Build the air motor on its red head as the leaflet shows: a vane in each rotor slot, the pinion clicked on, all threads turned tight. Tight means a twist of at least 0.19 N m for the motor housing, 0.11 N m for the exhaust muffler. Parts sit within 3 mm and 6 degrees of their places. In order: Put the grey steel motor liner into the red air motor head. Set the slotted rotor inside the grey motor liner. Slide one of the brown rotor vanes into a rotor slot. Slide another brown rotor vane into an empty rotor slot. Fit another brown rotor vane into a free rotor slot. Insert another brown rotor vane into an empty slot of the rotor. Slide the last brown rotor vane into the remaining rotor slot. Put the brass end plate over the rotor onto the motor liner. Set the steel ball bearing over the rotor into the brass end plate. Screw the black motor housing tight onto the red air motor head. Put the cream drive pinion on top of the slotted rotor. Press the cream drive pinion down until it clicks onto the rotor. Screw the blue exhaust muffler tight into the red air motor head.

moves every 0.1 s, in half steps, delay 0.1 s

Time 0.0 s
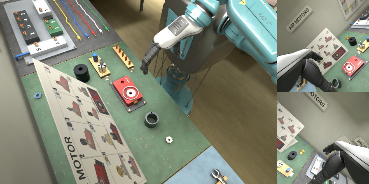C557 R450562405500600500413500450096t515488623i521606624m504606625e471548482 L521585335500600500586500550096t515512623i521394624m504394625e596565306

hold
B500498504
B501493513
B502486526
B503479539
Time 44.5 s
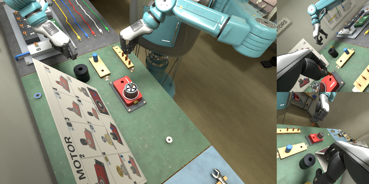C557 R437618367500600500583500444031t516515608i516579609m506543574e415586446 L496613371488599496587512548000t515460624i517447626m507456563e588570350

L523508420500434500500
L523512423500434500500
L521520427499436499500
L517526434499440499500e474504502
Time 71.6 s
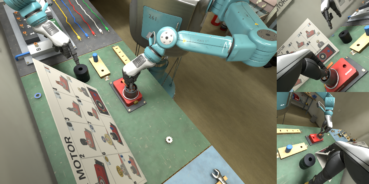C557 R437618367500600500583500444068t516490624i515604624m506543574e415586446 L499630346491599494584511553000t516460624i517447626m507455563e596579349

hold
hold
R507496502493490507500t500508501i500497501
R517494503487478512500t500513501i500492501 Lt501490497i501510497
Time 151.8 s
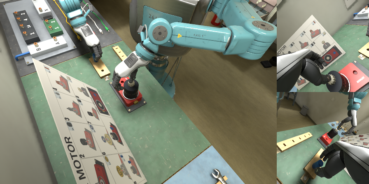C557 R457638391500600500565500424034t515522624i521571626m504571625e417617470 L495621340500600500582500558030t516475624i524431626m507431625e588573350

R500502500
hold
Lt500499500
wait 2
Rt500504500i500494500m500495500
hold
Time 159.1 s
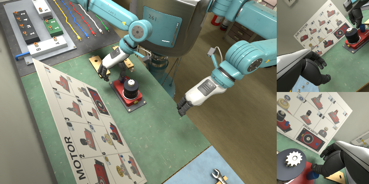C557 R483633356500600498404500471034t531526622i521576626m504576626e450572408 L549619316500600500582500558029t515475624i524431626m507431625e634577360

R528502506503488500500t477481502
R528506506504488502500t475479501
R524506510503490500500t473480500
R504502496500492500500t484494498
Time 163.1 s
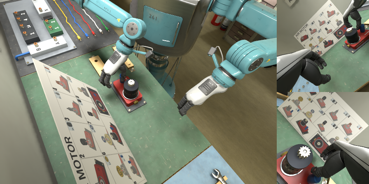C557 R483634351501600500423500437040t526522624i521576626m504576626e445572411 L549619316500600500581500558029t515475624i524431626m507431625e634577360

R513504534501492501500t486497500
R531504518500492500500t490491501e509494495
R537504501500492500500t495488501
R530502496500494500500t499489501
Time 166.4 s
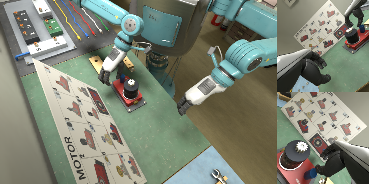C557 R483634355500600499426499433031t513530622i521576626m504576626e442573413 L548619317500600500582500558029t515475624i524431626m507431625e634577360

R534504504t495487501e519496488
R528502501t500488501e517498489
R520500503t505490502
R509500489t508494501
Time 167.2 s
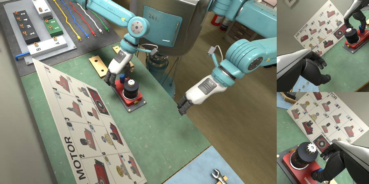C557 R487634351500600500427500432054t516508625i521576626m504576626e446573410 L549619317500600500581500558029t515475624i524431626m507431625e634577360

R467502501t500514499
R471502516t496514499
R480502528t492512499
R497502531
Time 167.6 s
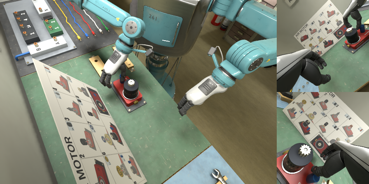C557 R483634351500600499426499432038t526524624i521576626m504576626e444574411 L549619316500600500581500558029t515475624i524431626m507431625e634577360

R515504527t487497500
R528504515t490491501e510496493
R532506505t493486502e519496488
R530504505t499482503
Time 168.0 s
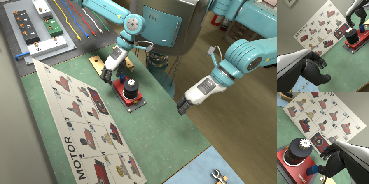C557 R485634355499600499427499432030t506531621i521576626m504576626e444573411 L548619317500600500582500558029t515475624i524431626m507431625e634577360

R525502506t504481503
R514502489t509485502
R499502470t508495501
R486500469t505502500
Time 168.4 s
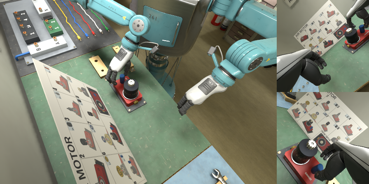C557 R489635353500600500427500432051t512510625i521576626m504576626e446573410 L549619317500600500581500558029t515475624i524431626m507431625e634577360

R481500477t504507500
R473500490t502511500
R467500504t499513499
R470500518t495514499
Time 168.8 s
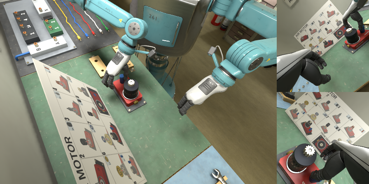C557 R486634350500600500427500432051t522510625i521576626m504576626e446574410 L549619317500600500581500558029t515475624i524431626m507431625e634577360

R478502529t491513499
R489502532t486512499e484492512
R502502531t482510499e494492506
R512502521t476507499e506496497
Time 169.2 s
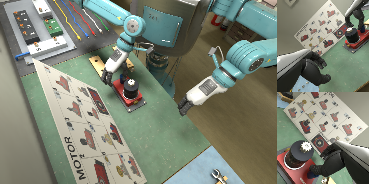C557 R486634354500600499426499433038t533524623i521576626m504576626e443573412 L549619316500600500581500558029t515475624i524431626m507431625e634577360

R518502513t476501500
R514502514t475496500
R510502519503494500500t476491500
R507502519501482501500t476493498
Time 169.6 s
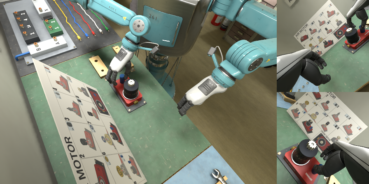C557 R490634355500600499427500432038t520523624i521576626m504576626e446573410 L549619316500600500582500558029t515475624i524431626m507431625e634577360

R508502514500466500500t483497497
R510500507500446500500t503497501
R507498504500434500500t512498502e455494534
R500500503500442500500t514499502e460494533
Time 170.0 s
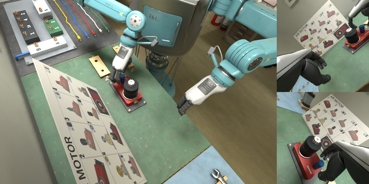C557 R491635358499600500456499410044t507518623i521576626m504576626e439572415 L549619317500600500582500558029t515475624i524431626m507431625e634577360

R499500501500458500500
R500500500501476499500
hold
hold
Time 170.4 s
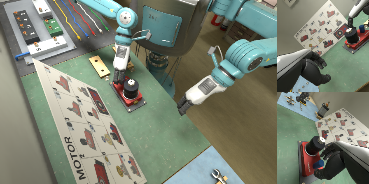C557 R491634358500600500475500403044t515517624i521576626m504576626e435572419 L549619317500600500582500558029t515475624i524431626m507431625e634577360

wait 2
Rt500505500i500494500m500494500
hold
Rt500505500i500494499m500494499
Rt500504500i500494500m500494500
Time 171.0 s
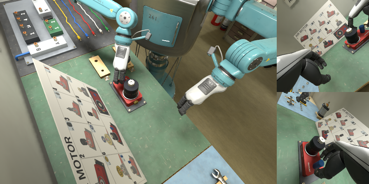C557 R491635358500600500475500403036t515520624i521572626m504572626e435572419 L549619317500600500582500558029t515475624i524431626m507431625e634577360

Rt500504500i500495500m500495500
Rt500504500i500496500m500495500
Rt500504500i500494500m500494500
Rt500504500m500495500
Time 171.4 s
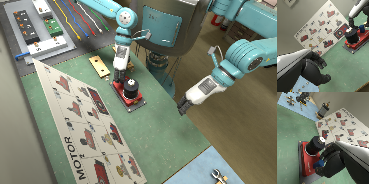C557 R491635358500600500475500403026t515525624i521566625m504565625e435572419 L549619317500600500582500558029t515475624i524431626m507431625e634577360

Rt500504500i500495500m500495500
Rt500505500i500494500m500494500
Rt500502500i500499500m500494500
Rt501508498i500494498m500497498
Rt501517494i499489495m501496496
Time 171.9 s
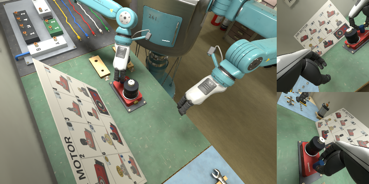C557 R491634358500600500475500403016t515529625i521561626m504559627e435572419 L549619317500600500582500558029t515475624i524431626m507431625e634577360

Rt502520493i499486495m501494496
R500500500500508500500i499487495
R500500500500522500500t501516495i499488496
R500500500500540500500
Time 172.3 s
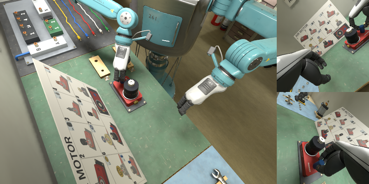C557 R491635358500600500468500405014t515531624i521560625m504559625e436573417 L549619317500600500582500558029t515475624i524431626m507431625e634577360

R500500500500556500500
R500500500500564500500e549498464
R499500499500566500500t502517495
R499500499499568501500t503518494i499487495m500493497
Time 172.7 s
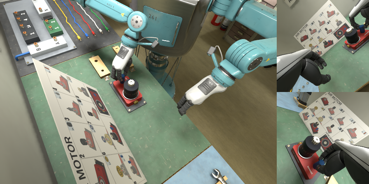C557 R491635358500600500434500425014t515531624i521560625m504559625e443573412 L549619317500600500582500558029t515475624i524431626m507431625e634577360

R500500500500568500500t503519494e552504470
R499500501500568500500i499486495e553490474
R499500501501566501500t503521493m501492497e554478478
R499500501501566501500t503522492i499485494e557474481
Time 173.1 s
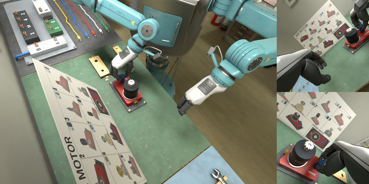C557 R491635358500600500406500466014t515530624i521559625m504559625e454573406 L549619317500600500581500558029t515475624i524431626m507431625e634577360

R500500500500568500500t503523492i499484494
R500500500499568501500e533530485
R499500501500566500500
R499500501500560500500e527518491
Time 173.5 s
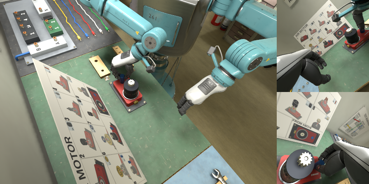C557 R491635358500600500401500516013t515531624i522559625m504559625e464573402 L549619317500600500582500558029t515475624i524431626m507431625e634577360

R499500501500548500500
R500500500500530500500e517494498
hold
hold
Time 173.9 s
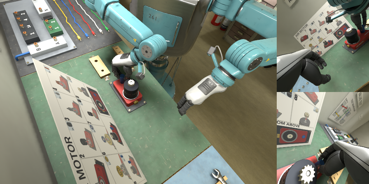C557 R490635358500600500411500545013t515531624i522559625m504559625e469575400 L549619317500600500582500558029t515475624i524431626m507431625e634577360

hold
Rt502512497i499492497m500496498
Rt500501500i500500501m500499500
Rt500499500i500501500m500501500
R500500500t500499500i500501500m500502500
Rt500498499i500502499m500502499
Rt500498500i500503500m500503500
Rt500494500i499508500m500507500
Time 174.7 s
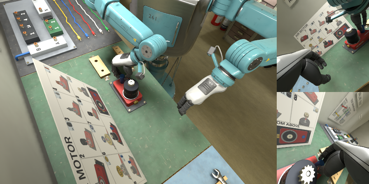C557 R490635358500600500410500545019t514528624i522562626m504562625e469574400 L549619317500600500582500558029t515475624i524431626m507431625e634577360

Rt501497500
Rt501499500i499504500
hold
R500498500500490500500
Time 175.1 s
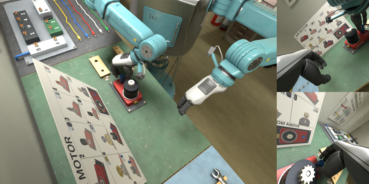C557 R490635358500600500410500545029t515525624i521569626m504568625e469575400 L549619317500600500582500558029t515475624i524431626m507431625e634577360

R500498500499470499500e482500504
R500498500499446499500
R501500499497424500500e466462516
R501500499499410501500e468438522
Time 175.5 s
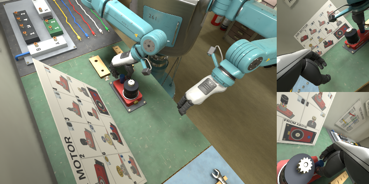C557 R491634358500600499401501517028t515525624i521569626m504568625e465574401 L549619317500600500582500558029t515475624i524431626m507431625e634577360

R501498501501406501500
R501498501501406499500
R500500500501406499500
R500500500500406500500
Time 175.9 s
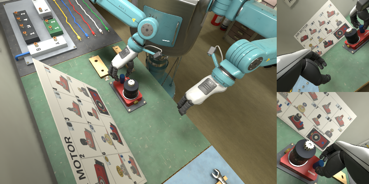C557 R491634358500600500414500449028t515525624i521569626m504568625e456564407 L549619317500600500582500558029t515475624i524431626m507431625e634577360

R501500501500406500500
R501500501500416500500e435496545
R500500500500434500500
R500500500500458500500
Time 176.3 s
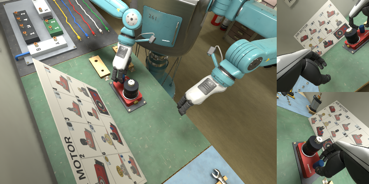C557 R491634358500600500467500406028t515525624i521569626m504568625e439563417 L549619317500600500582500558029t515475624i524431626m507431625e634577360

R500500500501482499500
hold
R500500500500500500500
hold
hold
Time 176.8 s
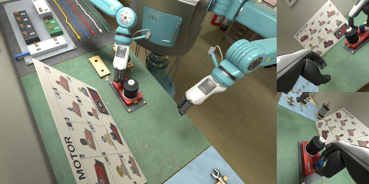C557 R491634358500600500475500403028t515525624i521569626m504568625e437564419 L549619317500600500582500558029t515475624i524431626m507431625e634577360

Rt500505500i500493500m500495500
hold
Rt500505500i500493499m500495500
Rt500504500i500493499m500494499
Rt500499500i500498500m500494500
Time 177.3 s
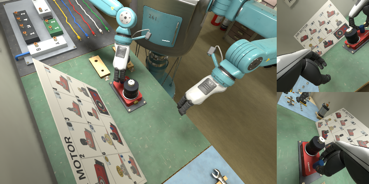C557 R491634358500600500475500403018t515529624i521562626m504563625e437564419 L549619317500600500582500558029t515475624i524431626m507431625e634577360

Rm500495500
Rt500506498i499495498m500499499
Rt501517495i499488496m500497498
Rt502524492i499484494m501494496
Rt502520494i499485495
R500500500500508500500t502520494
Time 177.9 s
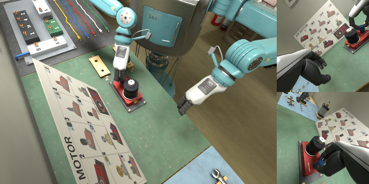C557 R491634358500600500475500403014t515531624i521560626m504559625e437564419 L549619317500600500582500558029t515475624i524431626m507431625e634577360

R500500500500522500500t502520493i499485494
R500500500500540500500t502521493m500493497
R500500500500556500500e540498470
R499500501500564500500t504522492i498485494
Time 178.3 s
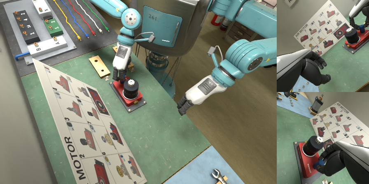C557 R491634358500600500450500414013t513531624i522559625m504560625e443564414 L549619317500600500582500558029t515475624i524431626m507431625e634577360

R499500501500568500500e552498467
R499500501500558500500t507525491i498483493m500490496
R499500501500540500500t508527489i499481492
R497500503500528500500t510527489
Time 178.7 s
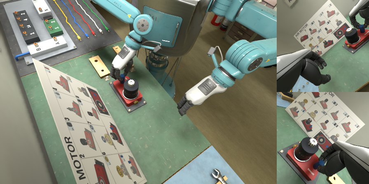C557 R491634357501600499421500439013t510532624i521559625m504560625e450564410 L549619316500600500581500558029t515475624i524431626m507431625e634577360

R497500503501524501500
R497500503501522501500
R497500503500522500500
R497500503500524500500t512527489
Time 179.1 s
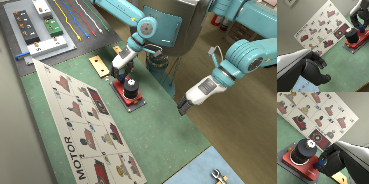C557 R491634358500600499412500453012t510532623i522558625m503560625e454565407 L549619316500600500582500558029t515475624i524431626m507431625e634577360

R500500500500492500500
hold
Rt513527489m501490495
hold
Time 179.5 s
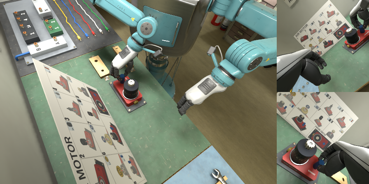C557 R491634358500600499413500452012t511532623i522559625m503560625e454566407 L549619317500600500582500558029t515475624i524431626m507431625e634577360

hold
Rt507516495i498489496m501495498
R500498500500498500500t501501500i500499500m500499500
Rt500499500i500501500m500501500
R500496500500498500500t500499500i500501500m500501500
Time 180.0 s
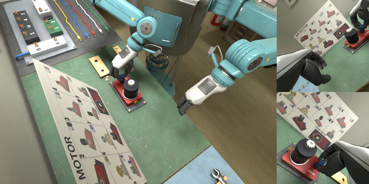C557 R491634358500600499413500451014t511531624i522559626m504560625e454565407 L549619317500600500582500558029t515475624i524431626m507431625e634577360

R500486500500500500500t501499500i500502500m500502500
R499472501500504500500t501498500i500502500m500502500
R487452507t502493500i500508500m500507500
R471438514t503495500i499507500e475460526 Le500498500
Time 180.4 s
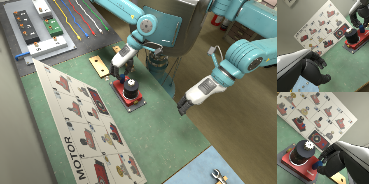C557 R491630358500600499412500452020t511528624i523563626m503563625e453562409 L549619317500600500582500558029t515475624i524431626m507431625e634577360

R446438527503500500500
R423448538
R413468542
R419486539t501500501
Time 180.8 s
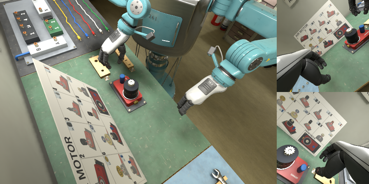C557 R480619363500600500412500452030t514524624i522569626m504569625e444557417 L549619317500600500582500558029t515475624i524431626m507431625e634577360

R439498531e455498546
R460504519e474496531
R481506510e490500513
hold
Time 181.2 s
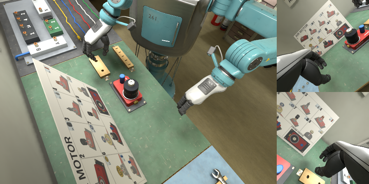C557 R466618370500600500412500452030t515524625i522569626m504569625e432556428 L549618317500600500582500558029t515475624i524431626m507431625e634577360

hold
hold
hold
hold
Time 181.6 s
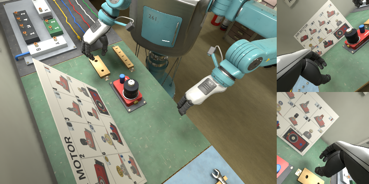C557 R466618370500600500412500452030t515524625i522569626m504569625e432556428 L549619317500600500582500558029t515475624i524431626m507431625e634577360

hold
hold
hold
hold
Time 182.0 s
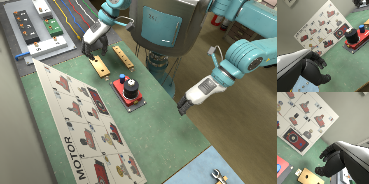C557 R466618370500600500412500452030t515524625i522569626m504569625e432556428 L549619317500600500582500558029t515475624i524431626m507431625e634577360

hold
hold
hold
hold
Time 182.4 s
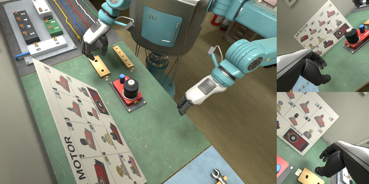C557 R466618370500600500412500452030t515524625i522569626m504569625e432556428 L549619317500600500582500558029t515475624i524431626m507431625e634577360

done
